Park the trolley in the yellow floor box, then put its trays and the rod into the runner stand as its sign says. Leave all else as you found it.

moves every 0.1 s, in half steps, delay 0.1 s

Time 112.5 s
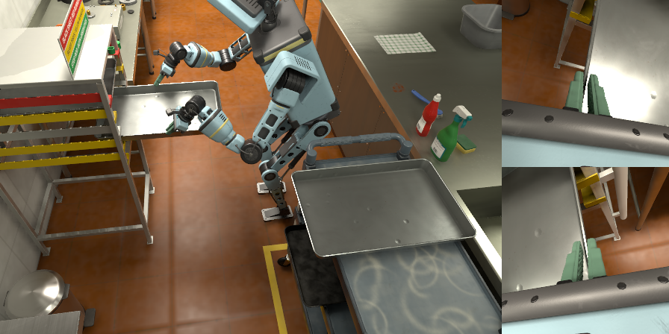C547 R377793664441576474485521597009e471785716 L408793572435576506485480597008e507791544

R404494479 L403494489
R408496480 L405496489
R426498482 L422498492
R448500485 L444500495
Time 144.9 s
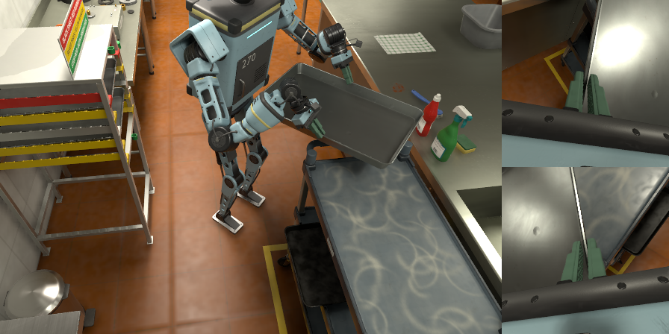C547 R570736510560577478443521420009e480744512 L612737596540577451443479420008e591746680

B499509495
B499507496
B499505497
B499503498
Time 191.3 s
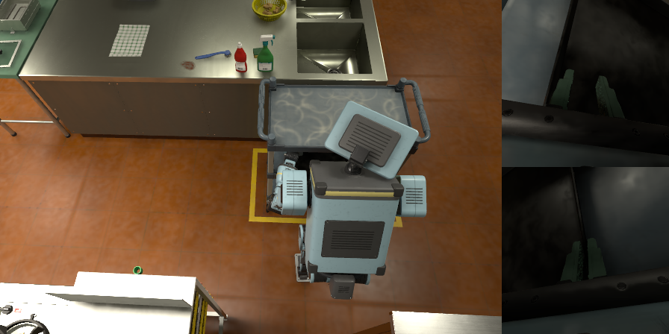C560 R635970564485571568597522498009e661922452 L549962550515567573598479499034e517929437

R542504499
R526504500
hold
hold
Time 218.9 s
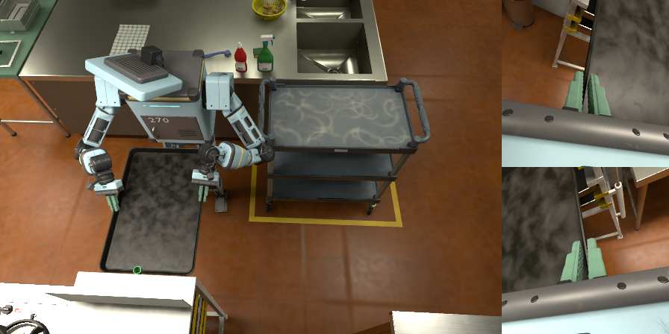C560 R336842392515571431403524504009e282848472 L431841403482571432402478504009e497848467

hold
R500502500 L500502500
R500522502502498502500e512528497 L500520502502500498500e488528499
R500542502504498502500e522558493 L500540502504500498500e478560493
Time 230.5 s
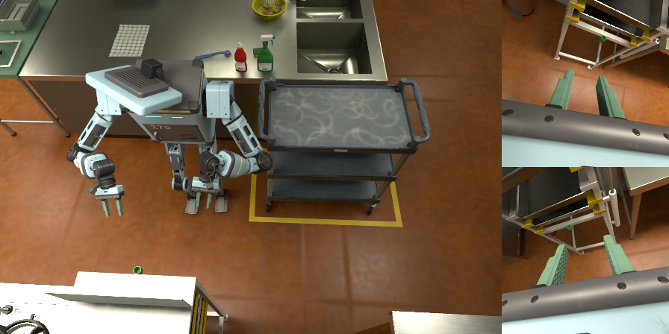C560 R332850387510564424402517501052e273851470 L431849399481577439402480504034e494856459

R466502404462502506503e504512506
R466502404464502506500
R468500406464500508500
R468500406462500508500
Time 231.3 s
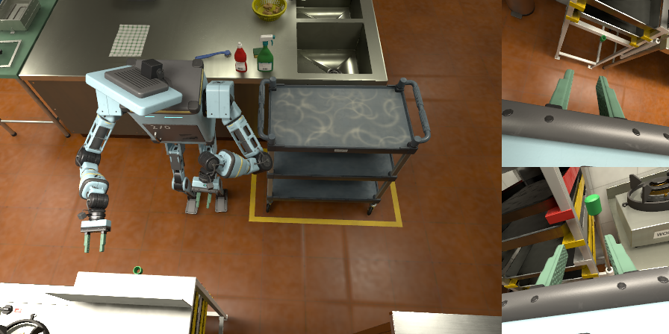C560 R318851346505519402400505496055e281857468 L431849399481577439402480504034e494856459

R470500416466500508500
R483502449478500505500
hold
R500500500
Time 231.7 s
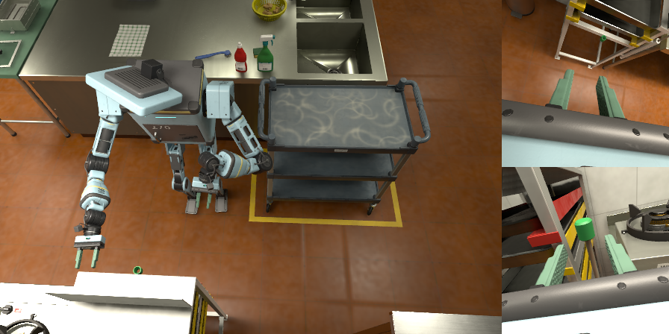C560 R313851332504501400400500496055e293860462 L431849399481577439402480504034e494856459

hold
R502500496500500500497
R501500478
R501500460
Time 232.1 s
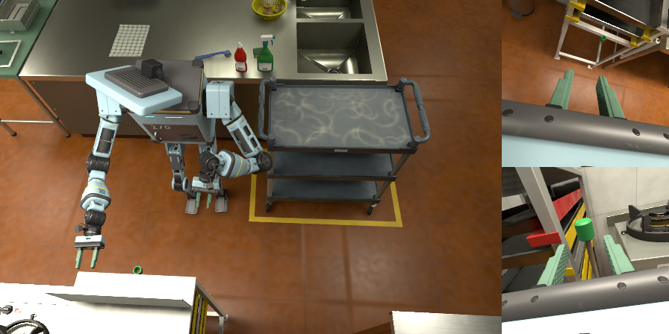C560 R313851332504500400400500496052e294860461 L431849399481577439402480504034e494856459

R503500450
R503500448500500498495
R503500450
R503500454500500500500
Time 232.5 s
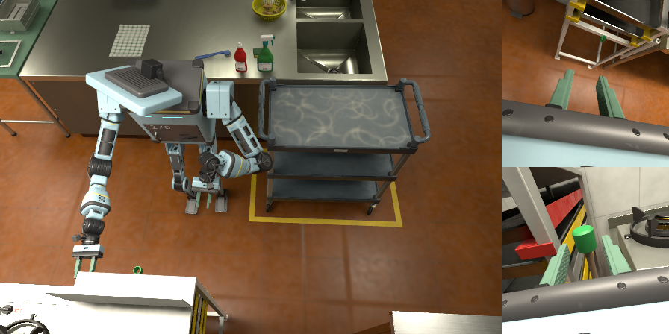C560 R313851321504500400400501496047e300855453 L431849399481577439402480504034e494856459

R502500472
hold
hold
R500500502500500500460
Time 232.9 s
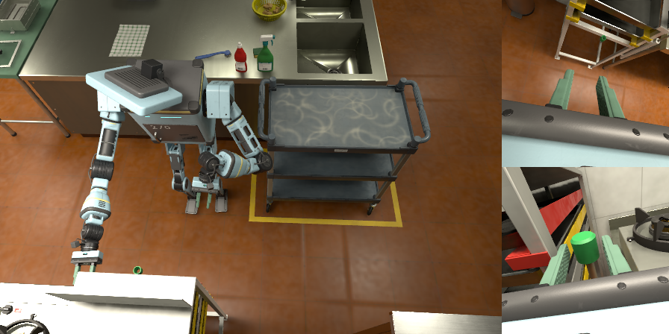C560 R314851316504500400400500496047e306850448 L431849399481577439402480504034e494856459

R500500500500500500460
R500500500500500500460
R500500500500500500468
hold
hold
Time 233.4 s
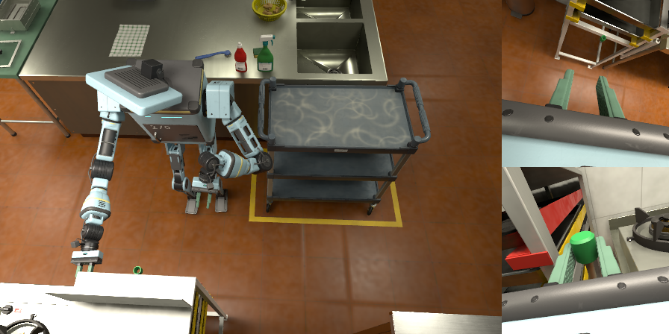C560 R314851316504500400400500496031e306850448 L431849399481577439402480504034e494856459

R500468500 L498488500502500504526e506486494
R500438500 L496478500505498508500e507476486
R500422500 L496470500505496508500e507474482
R500434502 L496474500505496508500e505478482
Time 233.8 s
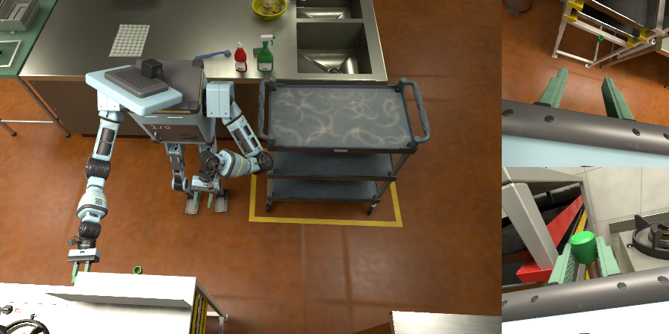C560 R313843316504500400400500496031e303847447 L430846399479578441403476503058e495854457

R502424500 L496470498505498510500e509472481
R502412500e465448488 L494466498507498512500e511464481
R500408500 L494464500507496512500e513460481
R500408500498498500500 L494464500505496510500e513458483
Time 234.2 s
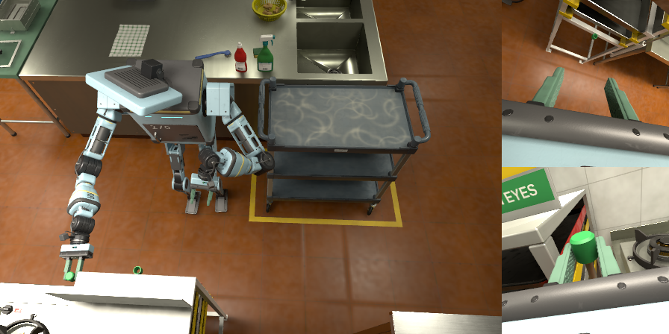C560 R314826316504500400400500496031e295839445 L429839399475579443405469499060e497847453

R502412500 L494464498507498510500e513460483
R500408500 L494460498507498512500e513458485
R500408500 L494462500507496512500e513458487
R500406500 L496462500505496512500e511460489
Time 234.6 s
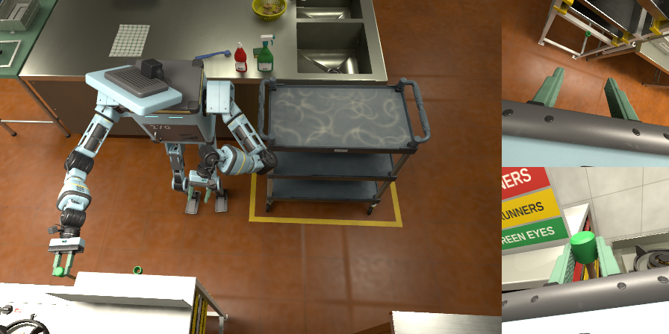C560 R314807316505500400400500495031e290827443 L428831399470579446408462495060e499838450

R500408502 L496462498505496512500e503470488
R500410502 L494464498507496512500e495478486
R500408500 L492462499507496512500e499472488
R502406500 L494462500507498510500e505464492
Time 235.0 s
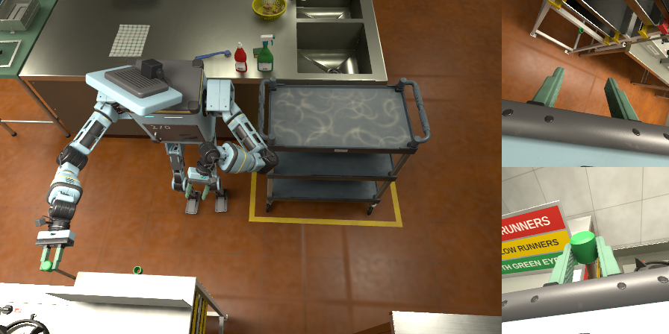C560 R314787316505500400400500495031e289814440 L426823399465579449412454490060e500831447

R502410502 L496464500507498510500e501472492
R503410508 L494462500507496512500e493482488
R502412526 L494458498507496514500e491482487
R503414546 L492454499507496514500e497472490
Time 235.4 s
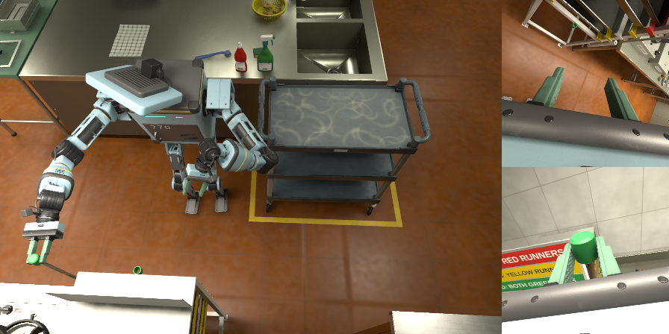C560 R314767317505500400400501495031e292801439 L425815398460578452416448485060e500825445

R510414561498498502500 L492452501507496514500e503462492
R522414567498494502500 L494452500507496514500e499466492
R538424560500490500500 L496458498507496514500e493478490
R550422555498488498500 L494458498507496512500
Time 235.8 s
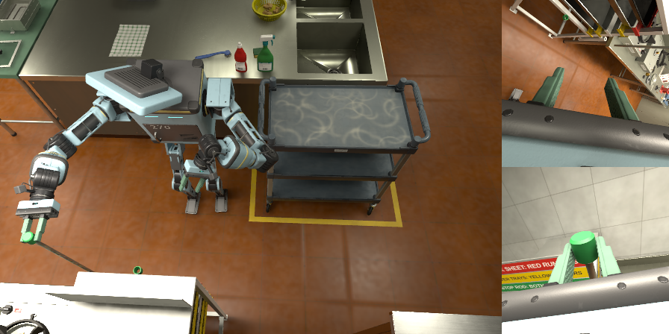C560 R317749330507500400400500493031e287794442 L424805398454576455422440480060e500819443

R558430554498486500500 L494462498507496512500
R564428556498484500500 L494460498507496512500
R566424556500484500500 L494458498505496512500
R564426556500484500500 L494460500507496512500
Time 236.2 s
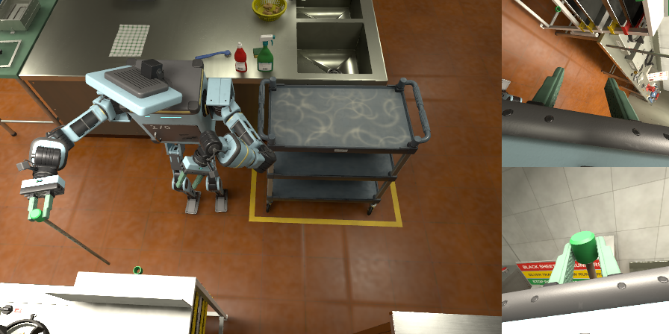C560 R330733342518500402402500482031e287786443 L422796398448574457428435474060e497815440

R566428556498484500500 L494460498507496512500
R564428556498484500500 L494460498507496512500
R566426556500484500500 L494460498505496512500
R564426556500484500500 L494460500505496512500e500474498
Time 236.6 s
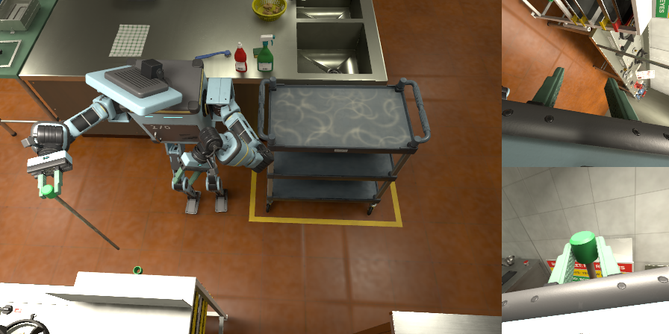C560 R344718354530500404404500470031e293777444 L421787397443571459435431469060e494811438

R564426556498484500500 L496460500507496512500e506466504
R564426556498484500500 L496460498507496512500e502470502
R564426556498484500500 L494460498507496512500
R564430556498484500500 L494462498507496512500
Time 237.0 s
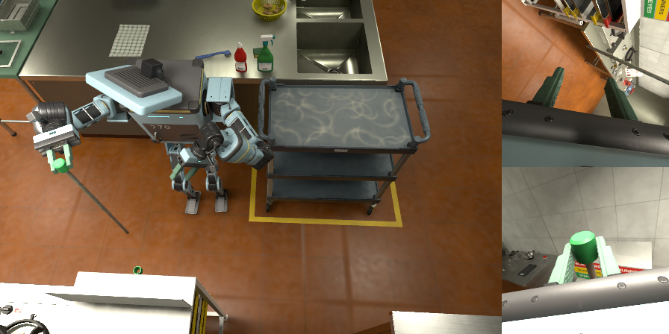C560 R358702367541500409409500459031e301765446 L420778397438568460443427463060e494804438

R564428556498484500500 L494460498507496512500
R564426558500484500500 L494458498505496512500
R566426558500486500500 L494458498505496512500
R564428558498486498500 L494460500507496512500
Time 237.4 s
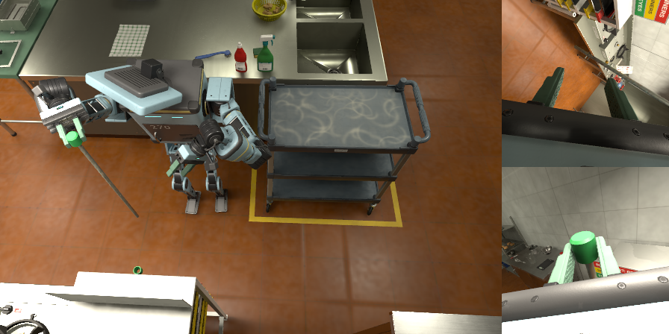C560 R372686379552501414414500448031e312754450 L418770397434564462450424458060e492800436

R564426558498484498500 L496460498507496512500
R553438549498486500500 L496464498505498510500
R534464530 L496476500505498508500
hold
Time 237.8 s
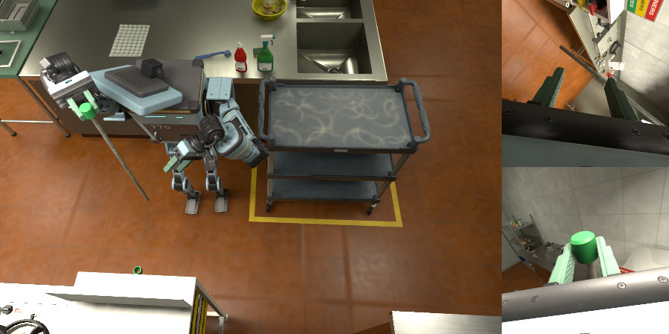C560 R385672390561500420420500439031e328742460 L418762396430561463457422454060e489796435

R496498496 L498500498500500500500
hold
R500498502
R502498504502500500500
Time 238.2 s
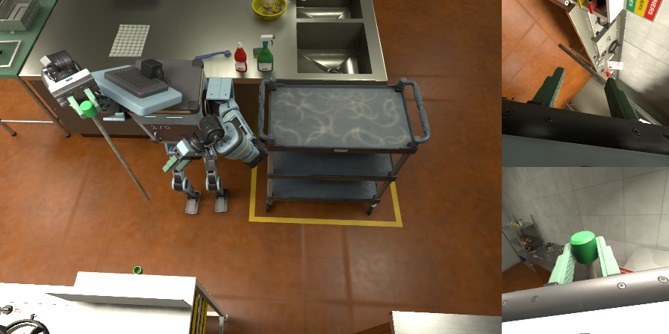C560 R384672390560499420420500440031e329740462 L417761396430561463458422453060e489795435

hold
R500500500
hold
hold
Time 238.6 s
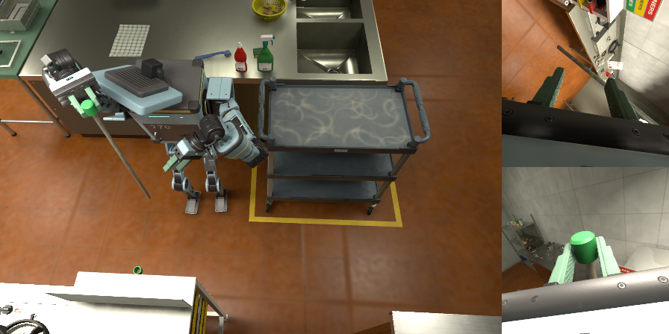C560 R385672390560500420420500440031e330740463 L417761396430561463458422453060e489795435

hold
hold
hold
hold
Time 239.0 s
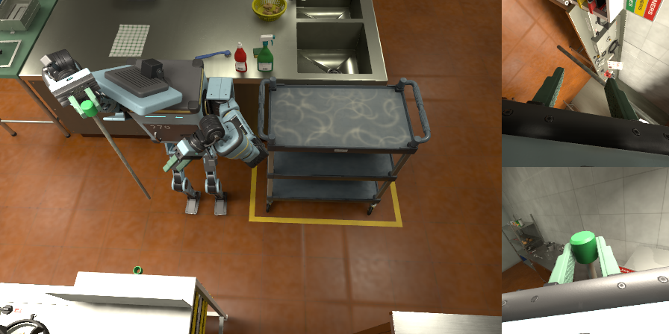C560 R385672390560500420420500440031e330740462 L417761396430561463458422453060e489795435

hold
B503500500
L502500502 B511500500
B523500500
B536500500
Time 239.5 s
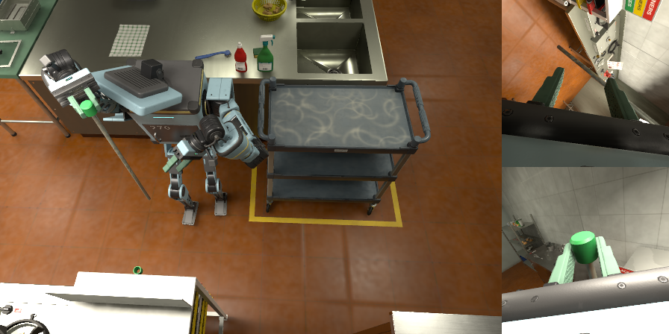C560 R385671389560500420420500440031e330740461 L418761395430560463458422454060e489795433

B547500500
B555500500
B560500500
B564501500
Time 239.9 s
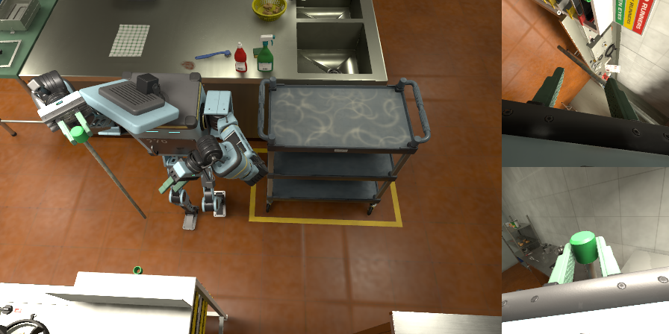C560 R384672366560500420420500440031e329740442 L417761373430561463458422453060e488795415

B565501500
B562500500
B558500500
B552500500
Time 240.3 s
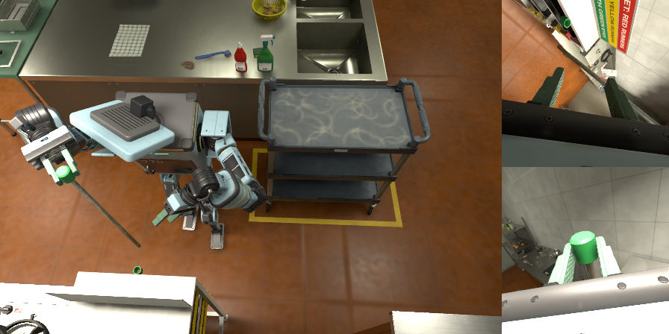C560 R383672338560500420420500440031e328740414 L416762344430561463458423453060e487795387

B543500500
B532500500
B520500500
hold
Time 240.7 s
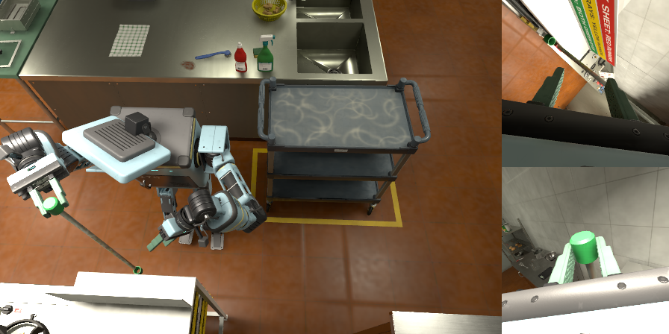C560 R382672320560500420420500440031e327740395 L415762327430561463458423453060e486795368

hold
hold
hold
L500502494
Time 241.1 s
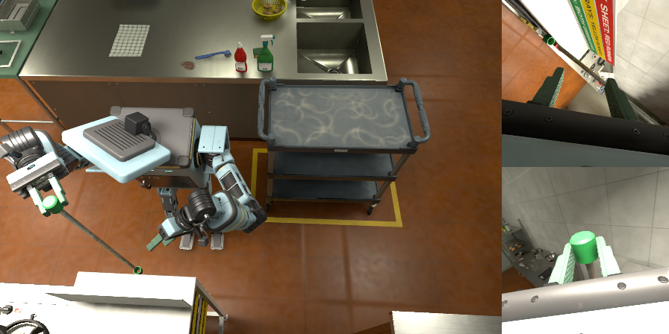C560 R382671322560500420420500440031e327740393 L415761328429561463458422454060e486795366

hold
hold
hold
hold
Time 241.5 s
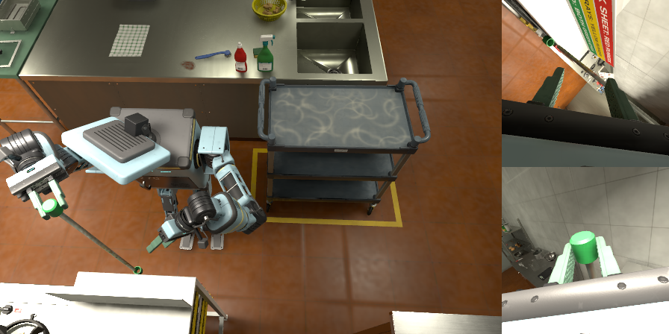C560 R382672320560500420420500440031e327740393 L415761327430561463458422453060e486795366

hold
R498514494502500498500
R495526492504500496500
R491528493504500498500
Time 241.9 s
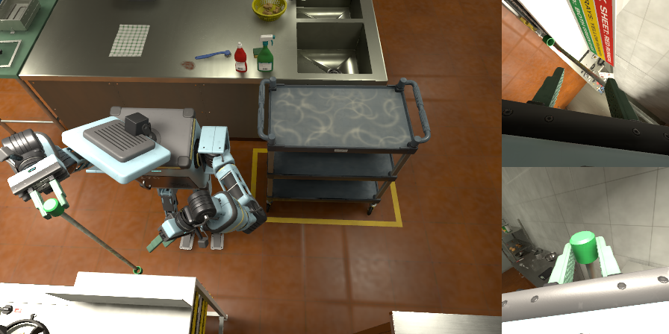C560 R382674320560500420420502440031e326741392 L415761327430561463458422453060e486795366

R492524495
R492520495 L500498502
R492520495
R492520495
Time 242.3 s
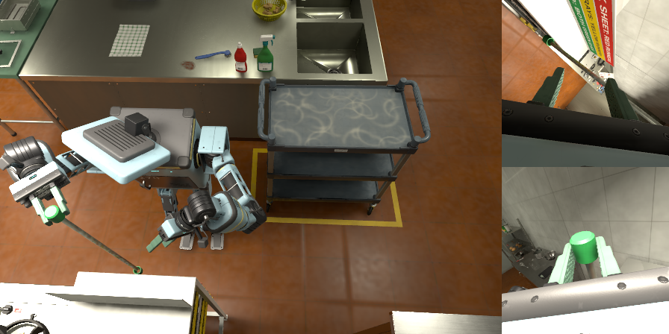C560 R380679319560501420420503440031e320746386 L415761327430561463458422453060e486795366

R492520495
R496520498
R502520502
R502512502500500500500
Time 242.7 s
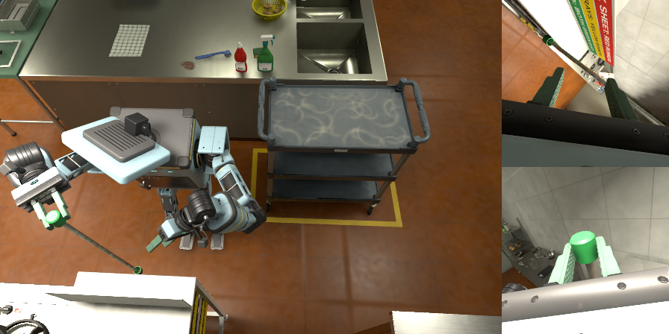C560 R379684318560501420420503440031e316750383 L414761327430561463458422453060e486795366

hold
R500500502
hold
hold
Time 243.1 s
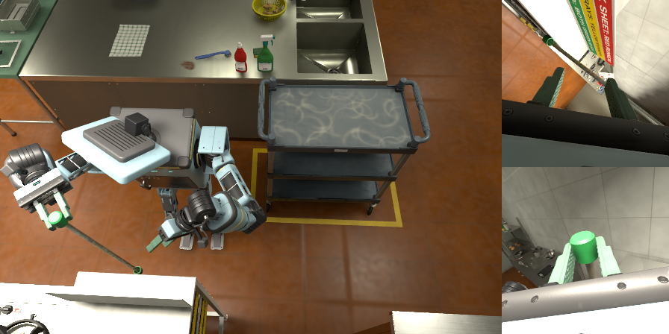C560 R379685318560501420420503440031e314752382 L415761327430561463458422453060e486795366

R500536500
R500570502500500498500
R496586498
R498580500e450558477
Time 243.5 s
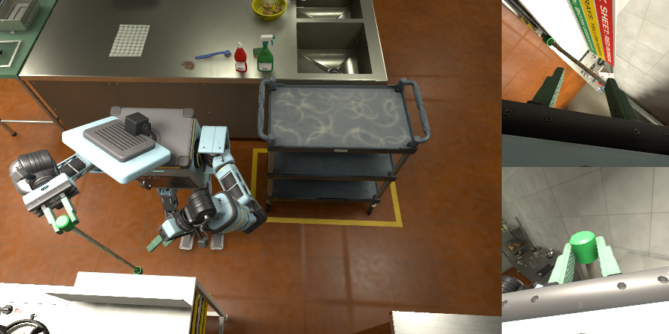C560 R379695319560500420420504440031e309758378 L415761327430561463458422453060e486795366

R500586500
R502592502
R500598500
R500598498
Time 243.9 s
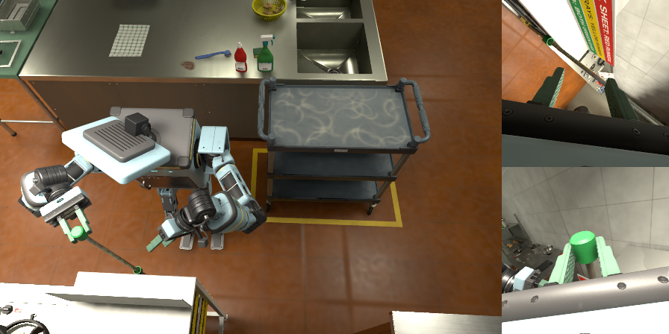C560 R379714319560500420420504440031e299771373 L415761327430561463458422453060e486795366

R500598498
R500598500502500500500
R500598500e470564498
R500598500e468562502
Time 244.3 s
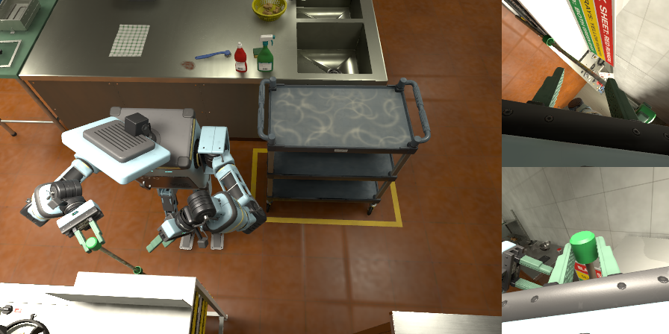C560 R379736318560500420420504440031e292787370 L415761327430561463458422453060e486795366

R500598500
R500600500
R500598500
R500598500
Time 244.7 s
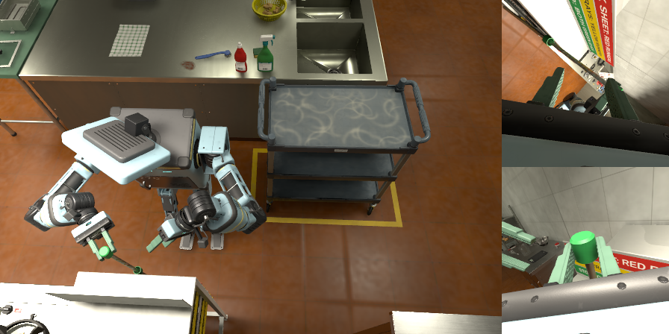C560 R379757318560500420420504440031e286802371 L415761327430561463458422453060e486795366

R498598500502500502500
R498600498e481566519
R500598498e483564523
R500600498e486566525
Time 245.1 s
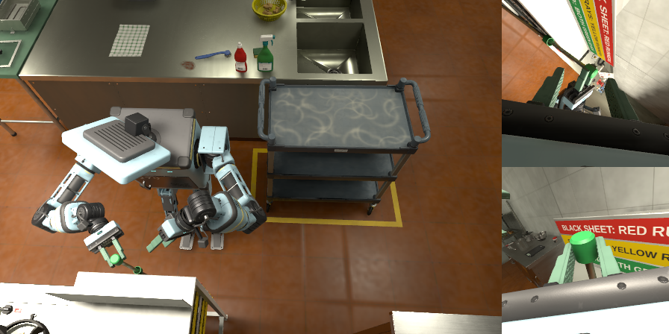C560 R379779318560501420420505440031e283817374 L415761327429561463458422453060e486795366

R498602498e488568527
R496594496e490562529
R494558496e491536519
R494520496e494508506
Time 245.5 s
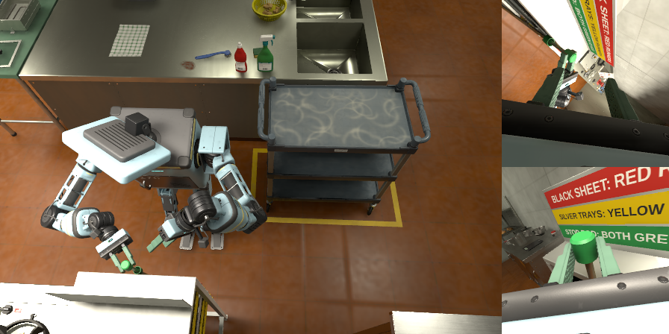C560 R380799319561501421421506439031e281833379 L415761327430561463458422453060e486795366

hold
hold
R496500496498502504500
R500504498496502506500
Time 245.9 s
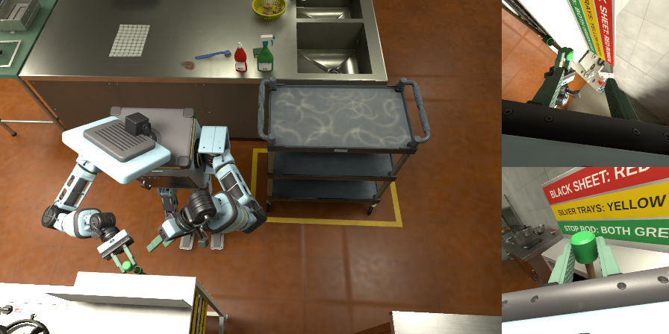C560 R380800319561502421421506439031e281834380 L415761327429561463458422453060e486795366

R504508498497502508500
R506506500497502508500
hold
hold
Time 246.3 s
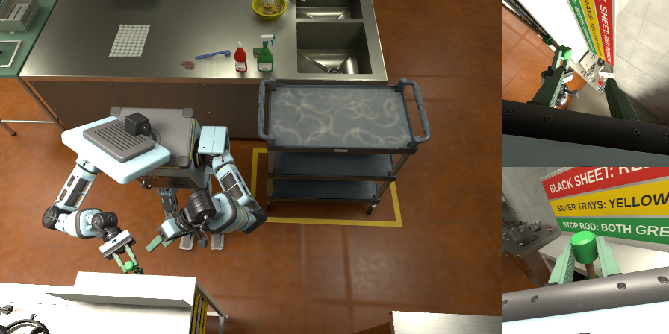C560 R381802319560503420420501440031e282834380 L414761327430561463458422453060e486795366

hold
R500500498
R502502500498500502500
R502504500498500504500
R502506500498500504500
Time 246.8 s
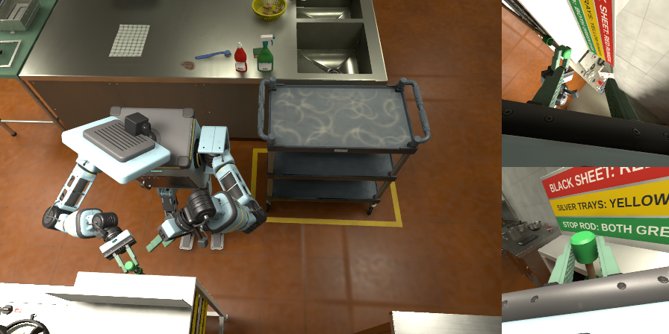C560 R382802319560503420420500440031e282834380 L415761327430561463458422453060e486795366

R502514500
R500522500
R500524500
R500524500
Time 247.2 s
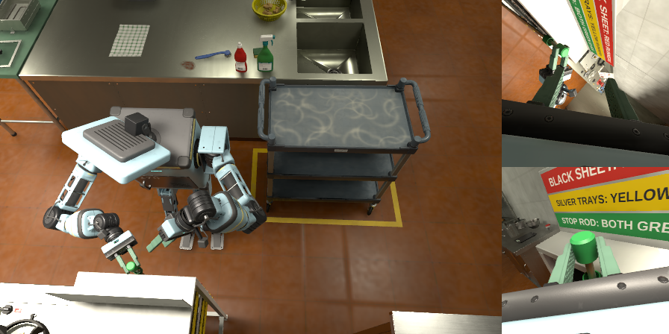C560 R382805320560504420420498440031e282836380 L415761327430561463458422453060e486795366

R500526500
R500526498
R500526498
R500522500
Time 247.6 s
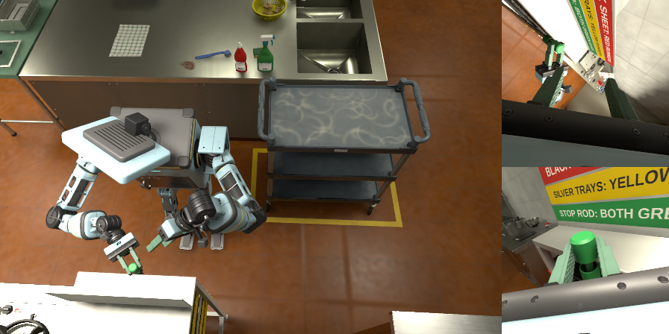C560 R382811320560504420420498440031e282840382 L415761327430561463458422453060e486795366

R500514500
hold
hold
R500500498500500500529
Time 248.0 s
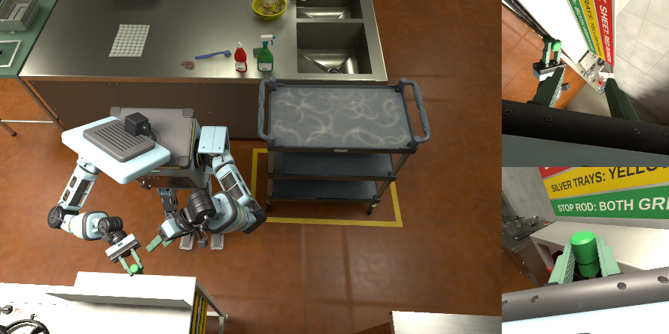C560 R382814320560504420420498440031e282842384 L415761327430561463458422453060e486795366

hold
hold
hold
hold
